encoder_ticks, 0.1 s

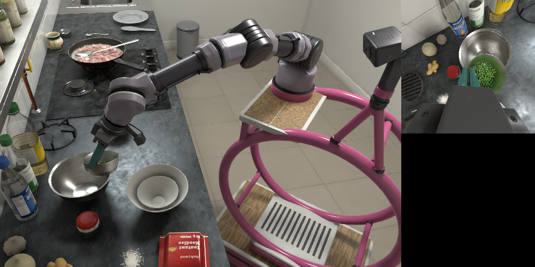R joints -84 64 -31 45 3 57 36, 521 743 184, 33 36 -87, 33 -91 -25, 5. Camera -65 1143 871, 39 -65 -65, -84 -54 4
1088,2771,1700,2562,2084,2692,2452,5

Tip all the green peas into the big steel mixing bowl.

1100,2765,1715,2565,2100,2682,2447,0
